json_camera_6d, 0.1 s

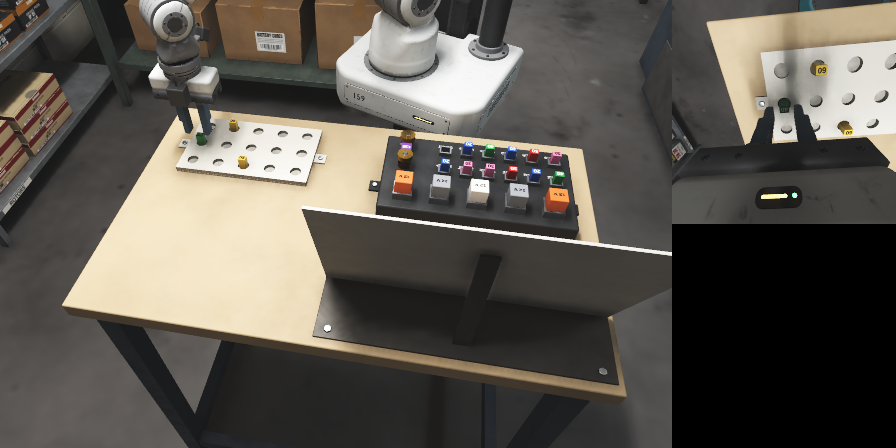R -263 -185 990, 1 65 76, 98 12 -12, 27. Base. Camera 679, -2 -65 -76
{"arm": {"position": [-0.263, -0.185, 0.990], "rotation": [0.175, -0.749, 0.639, 0.985, 0.124, -0.124], "gripper": 0.027}, "base": [0.000, 0.000, 0.000]}

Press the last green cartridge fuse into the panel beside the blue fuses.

{"arm": {"position": [-0.263, -0.178, 1.001], "rotation": [0.175, -0.750, 0.638, 0.984, 0.124, -0.124], "gripper": 0.024}, "base": [0.000, 0.000, 0.000]}
